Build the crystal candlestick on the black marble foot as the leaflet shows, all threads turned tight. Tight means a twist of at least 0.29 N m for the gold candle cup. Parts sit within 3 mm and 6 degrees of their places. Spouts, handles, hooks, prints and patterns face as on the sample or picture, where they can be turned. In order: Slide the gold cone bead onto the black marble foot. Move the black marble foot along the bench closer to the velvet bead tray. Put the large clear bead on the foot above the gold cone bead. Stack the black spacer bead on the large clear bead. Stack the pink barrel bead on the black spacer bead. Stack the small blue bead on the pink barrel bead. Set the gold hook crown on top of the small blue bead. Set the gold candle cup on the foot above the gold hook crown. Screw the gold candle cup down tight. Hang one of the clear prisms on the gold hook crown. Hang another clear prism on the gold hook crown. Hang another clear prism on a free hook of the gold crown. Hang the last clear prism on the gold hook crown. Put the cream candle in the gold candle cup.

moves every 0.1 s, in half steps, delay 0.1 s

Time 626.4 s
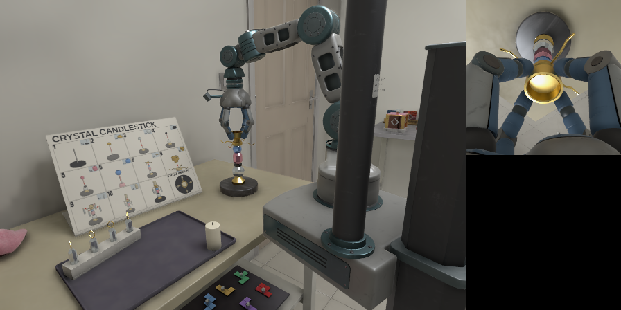C516 R502553496500600500569500572042t500470658i531500657m500531658r469500658e562473458

R503500501500606500500t500507498m500490496
R502500499500606500500
R502500499500606500500
R502500499500600500500
R502500499500564500500
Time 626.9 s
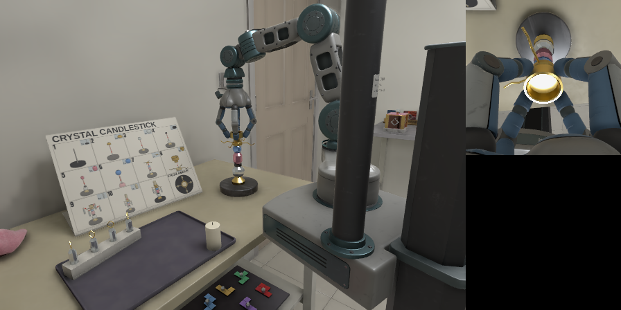C516 R502553496500600500599500484042t500470658i531500657m500531657r469500658e562472458

hold
hold
hold
R502500499500492500500t500504499i496500499m500495499r505500499
R502500499500478500500t500499500i499500500m500500501r499500500
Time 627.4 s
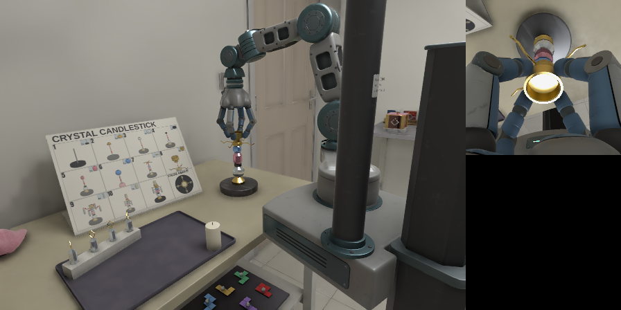C516 R502553496500600500594500466042t500470658i531500657m500531657r469500658e561472458

R502500499499442498500t500498500i502500500m500502500r498500500
R502500499499408498500t500496500i504500500m500504500r496500500
R500500500500392500500t500493499i507500499m500507499r494500499e505506503
R500498500501390502500t500494499i506500500m500504500r495500499
R500500500500390500500t500497499i503500500r497500499
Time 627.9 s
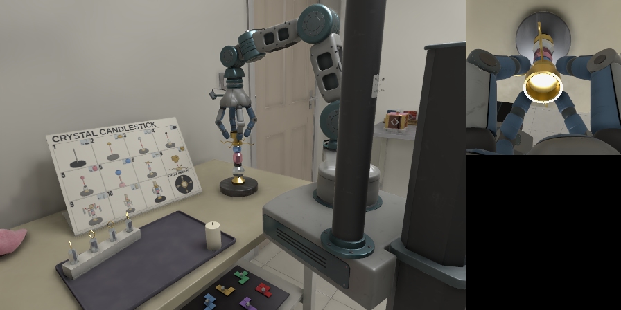C516 R502553496500600500594500534053t500464658i536500657m500536657r464500658e562473458

R498500501500390500500
R498500501500388500500t500501500
R502500499500388500500
R502500499500390500500
R500500500500390500500
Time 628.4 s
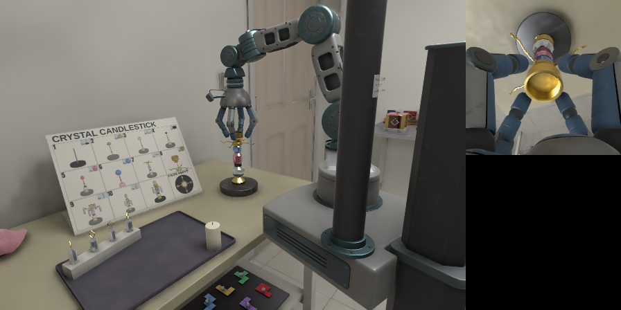C516 R503553496500600500521500598055t500462657i537500657m500537658r462500657e562473458

R500500500500390500500
R500500500500390500500
R500500500500390500500
R500500500500390500500e501508504
R500500500500390500500
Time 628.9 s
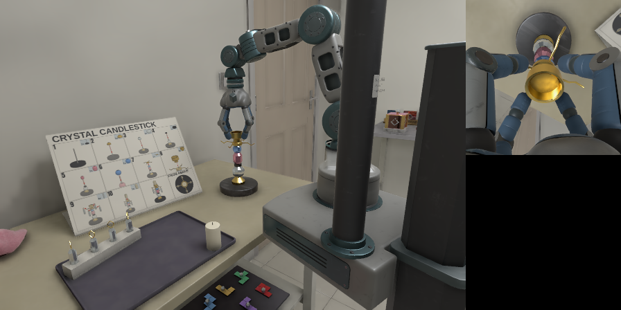C516 R502553496500600500421500562055t500462657i537500657m500537658r462500657e562474458

R500498500500390500500
R498500501500388500500
R498500501500388500500
R500500500502390499500
R499500498502390499500
